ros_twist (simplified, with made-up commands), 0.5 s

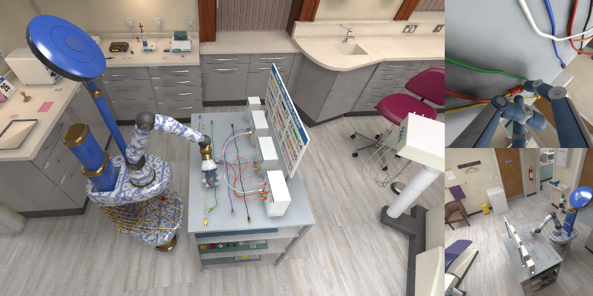R 495 -156 916, 12 -70 -70, 13 -69 71, 27, tips 0 29 102, 15 9 147, -15 9 147. Base. Camera 496 -793 1968, 6 65 -75, 100 -7 2

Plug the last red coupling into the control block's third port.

twist: {linear: {x: -0.007, y: 0.009, z: 0.005}, angular: {x: 0.00, y: 0.00, z: 0.31}}
gripper: {position: 0.027}
thumb: {thumb_x: 0.000, thumb_y: 0.000, thumb_z: 0.000}
index: {index_x: 0.000, index_y: 0.000, index_z: 0.000}
middle: {middle_x: 0.000, middle_y: 0.000, middle_z: 0.000}
cmd_vel: {linear: {x: 0.000, y: 0.000}, angular: {z: 0.000}}
